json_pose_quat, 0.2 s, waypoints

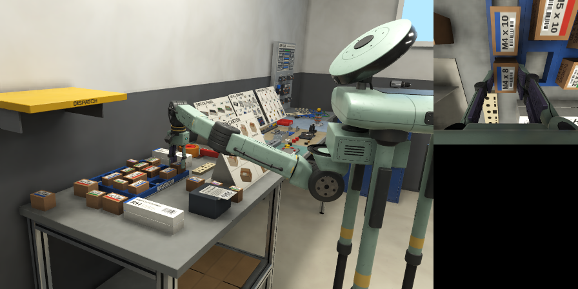R 815 -295 66, 1 0 -100, 95 -31 0, 41. Base. Camera 381 1099 553, 18 -95 -26, -98 -19 4
{"arm": {"position": [0.815, -0.295, 0.066], "rotation": [0.001, 0.809, 0.588, 0.002], "gripper": 0.041}, "base": [0.000, 0.000, 0.000]}

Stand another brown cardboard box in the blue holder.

{"arm": {"position": [0.815, -0.295, 0.055], "gripper": 0.033}}
